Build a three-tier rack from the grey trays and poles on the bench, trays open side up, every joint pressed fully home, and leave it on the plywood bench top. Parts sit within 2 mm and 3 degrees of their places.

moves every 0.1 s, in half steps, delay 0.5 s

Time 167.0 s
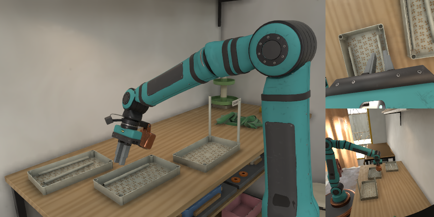C515 R456616480472592473430500572021

R506506494
R506502494
R504504496
R502504498
hold
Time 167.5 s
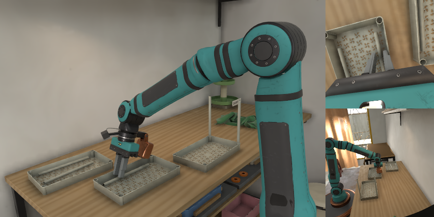C515 R456626480475594475430500571021

hold
R502498498500500500479
hold
hold
hold
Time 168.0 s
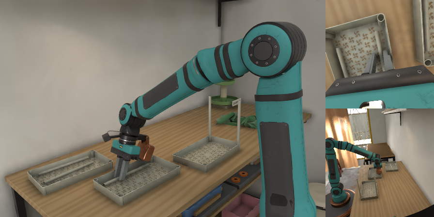C515 R457627479475594475430500571021

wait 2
R500480500
R500458500
R506424500502500498500
R514404501504500494500
R540410505513502485500
